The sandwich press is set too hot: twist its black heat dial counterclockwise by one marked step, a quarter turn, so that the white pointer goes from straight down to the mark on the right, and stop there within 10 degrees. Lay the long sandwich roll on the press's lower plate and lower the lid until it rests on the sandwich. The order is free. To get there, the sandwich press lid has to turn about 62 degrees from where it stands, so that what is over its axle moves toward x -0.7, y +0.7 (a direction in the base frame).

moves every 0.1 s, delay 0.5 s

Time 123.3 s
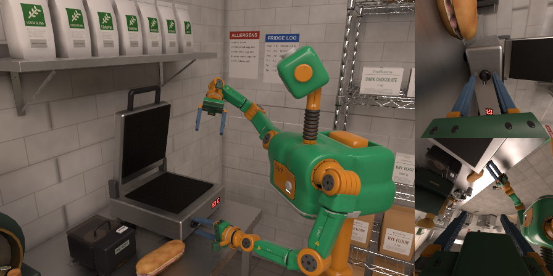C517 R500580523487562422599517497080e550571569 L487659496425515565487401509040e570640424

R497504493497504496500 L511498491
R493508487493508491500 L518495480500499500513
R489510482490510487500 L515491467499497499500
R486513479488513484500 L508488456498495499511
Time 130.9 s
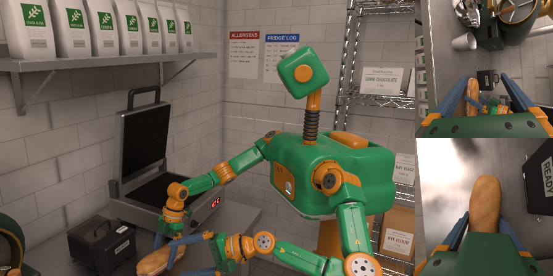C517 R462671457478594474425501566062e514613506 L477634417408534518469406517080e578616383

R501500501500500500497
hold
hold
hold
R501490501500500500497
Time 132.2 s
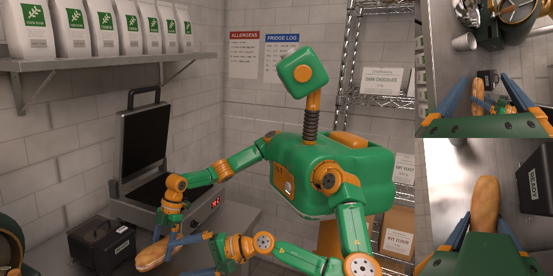C517 R460660458478594474425500566057e512609507 L476634417408534518469406517080e578616383

R495470543500497501500
R497477548499497501500
R499484550499497501500
R501490551500497501500
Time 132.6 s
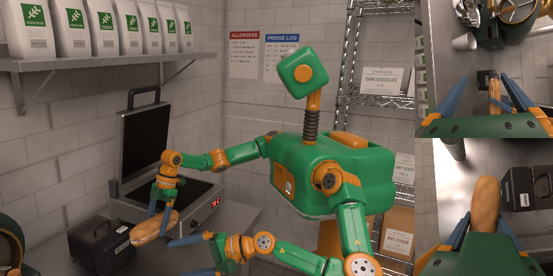C517 R455640465477594474423499563056e508600511 L477634417408534518469406517080e578616383

R503493552500497500500
R505496553500497500500
R507498553501497500500
R509502553501497500500
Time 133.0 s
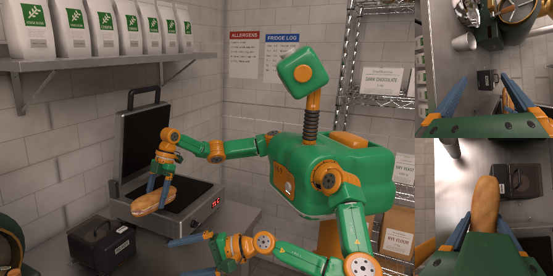C517 R453629485477593472420499560055e507597524 L477634417408534518469406517080e578616383

R511505552501498500500
R513507551501498499500e515498527
R515510549501498499500
R514516541502498498500
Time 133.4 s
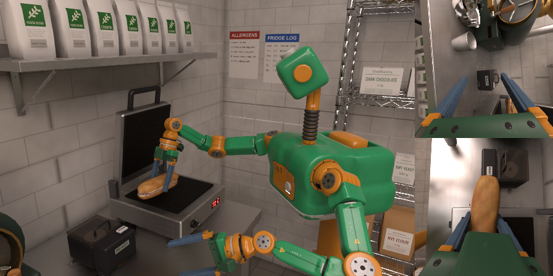C517 R455627508478593470417499556055e511597538 L477634417408534518469407517080e578616383

R511521529
R507525515
R503525504
R502519499
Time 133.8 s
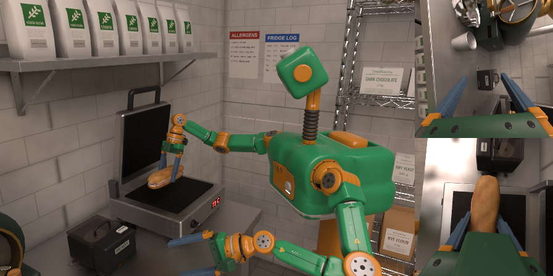C517 R460630530480593469415499552055e517597550 L476634417408534518469407517080e578616383

R502513499
hold
R503501500
hold
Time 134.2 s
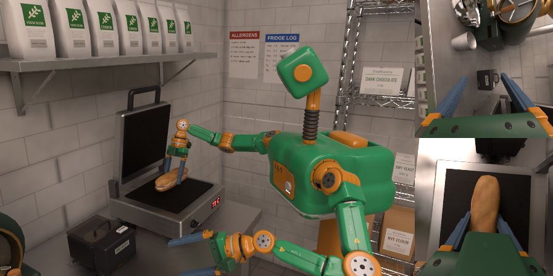C517 R462640538482594470414500551055e521600554 L476634418408534518469407517080e578616383

hold
R501501499500500499525
hold
hold
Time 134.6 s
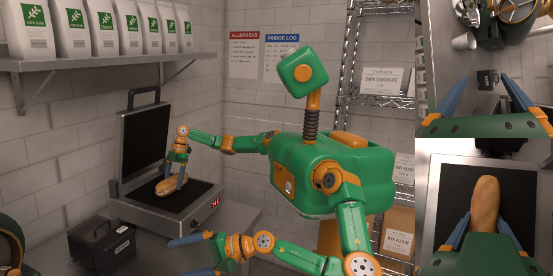C517 R462644538482594471414500551055e522602554 L477634417408534518469407517080e578616383

hold
R502497500
R504486502
R505472504500500500497
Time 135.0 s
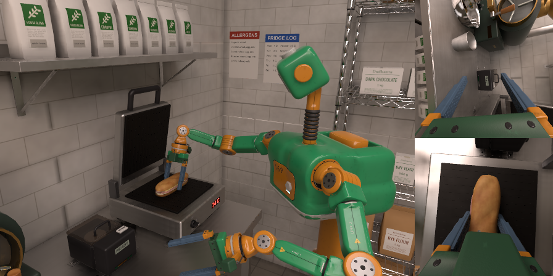C517 R462644538483594470414501551080e522602554 L477634417408534518469407517080e578616383

R504459506501499504500
R501451505502499510497
R497444504504499517500e508483512
R494440503507499522497e512482514
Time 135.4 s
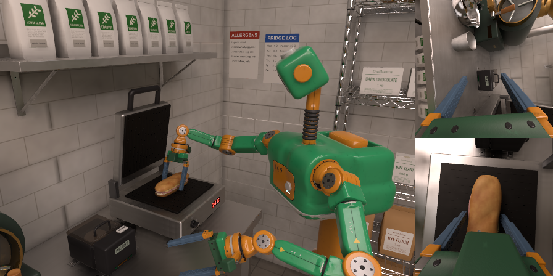C517 R462642538483594471414501552080e522601554 L476634417408534518469407517080e578616383

R494438502509499525500e510484511
R494437501510498526497e506487506
R494438500511499526500
R494438501512500526497
